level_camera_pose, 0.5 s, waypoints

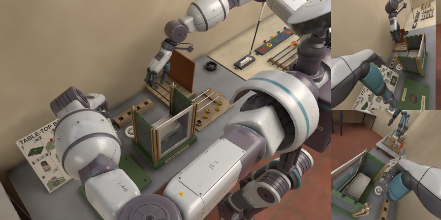R -34 928 984, -2 100 -1, -75 -2 -66, 21, tips 22 37 153, 30 78 155, 6 79 154. L -240 814 654, 0 100 0, -6 0 -100, 119, tips 22 14 152, 30 -130 154, 6 -130 154. Base. Camera 1241, 0 75 66, 100 0 0
R492732496498600499425498434021t500500500i500500500m500500500 L440704413500600500494500400119t500500500i500500500m500500500 B500500500

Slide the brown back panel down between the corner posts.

R509736545500600499425500434021
